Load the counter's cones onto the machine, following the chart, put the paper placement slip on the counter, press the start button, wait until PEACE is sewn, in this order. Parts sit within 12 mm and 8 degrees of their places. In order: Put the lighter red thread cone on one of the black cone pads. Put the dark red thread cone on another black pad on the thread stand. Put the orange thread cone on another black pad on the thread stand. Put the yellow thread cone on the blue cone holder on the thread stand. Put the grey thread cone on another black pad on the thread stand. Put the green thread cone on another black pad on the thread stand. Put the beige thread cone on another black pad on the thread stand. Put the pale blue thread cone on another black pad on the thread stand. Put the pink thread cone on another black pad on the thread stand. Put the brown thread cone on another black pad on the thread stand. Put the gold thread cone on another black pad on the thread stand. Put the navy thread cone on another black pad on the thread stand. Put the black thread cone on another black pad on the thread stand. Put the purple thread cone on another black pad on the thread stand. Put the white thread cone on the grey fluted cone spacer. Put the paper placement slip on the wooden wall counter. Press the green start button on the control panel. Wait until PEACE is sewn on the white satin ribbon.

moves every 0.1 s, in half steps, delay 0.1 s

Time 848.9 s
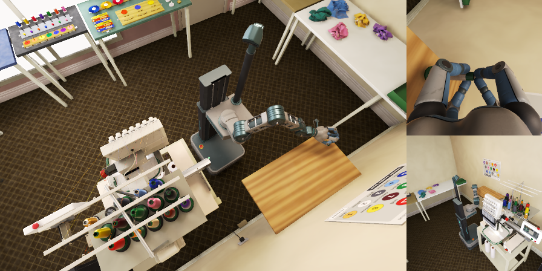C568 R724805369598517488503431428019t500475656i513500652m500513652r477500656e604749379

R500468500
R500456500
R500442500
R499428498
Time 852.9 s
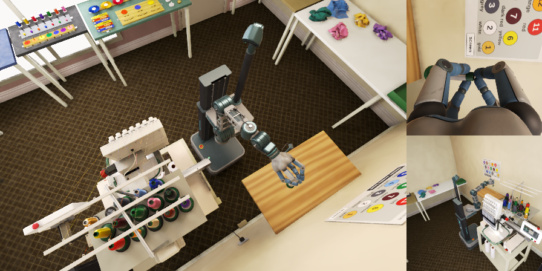C568 R612734284568518429457430442019t500475656i513500652m500513652r476500657e528737388

R448488473500512500500r512496495
R468492485500508500500r512496495
Rr512496495
R499500498r512496495
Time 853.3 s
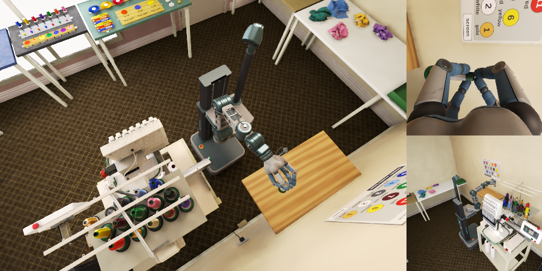C568 R601732279562518423453431446019t500475656i513500652m500513652r476500657e527737390

Rr512496495
Rr512496495
Rr512496495
Rr512496495 B497500503
Rr512496495 B492500509
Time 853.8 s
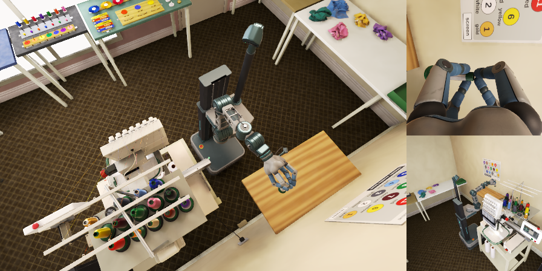C568 R602732279562518423452431446019t500475656i513500652m500513652r476500657e527737390

Rt501508497r512496495 B487500516
Rt501508497r512496495 B482500522
R501500502t501508497r512496495 B477499528
Rt501508497r512496495 B471499534
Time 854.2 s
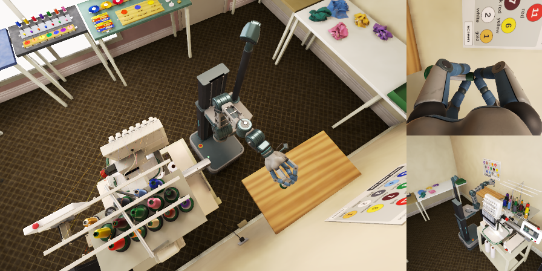C568 R605732286565518426455431444019t500475656i513500652m500513652r476500657e526737393

R502498504t501508497r512496495 B466499538
Rt501508497r512496495 B462499542
Rt501508497r512496495 B458498549
Rt501508497r512496495 B453498555
